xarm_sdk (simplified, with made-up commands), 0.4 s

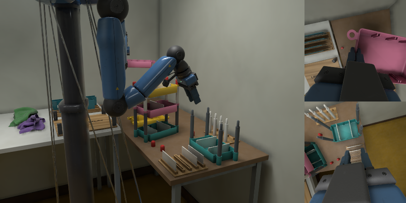R 421 -121 323, 42 11 -90, 26 -97 0, 34. L 131 795 377, 3 39 -92, 100 -9 0, 7. Base. Camera 95 -1253 636, 12 96 -27, 99 -12 -1
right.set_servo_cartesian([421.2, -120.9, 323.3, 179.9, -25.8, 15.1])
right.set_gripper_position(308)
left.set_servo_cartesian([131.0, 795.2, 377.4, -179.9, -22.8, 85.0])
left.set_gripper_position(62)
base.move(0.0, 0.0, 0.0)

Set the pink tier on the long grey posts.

right.set_servo_cartesian([420.2, -124.2, 323.6, 180.1, -25.9, 15.0])
left.set_servo_cartesian([130.5, 792.3, 380.7, -180.3, -23.1, 85.1])
left.set_gripper_position(4)
base.move(-32.2, -29.5, -10.4)
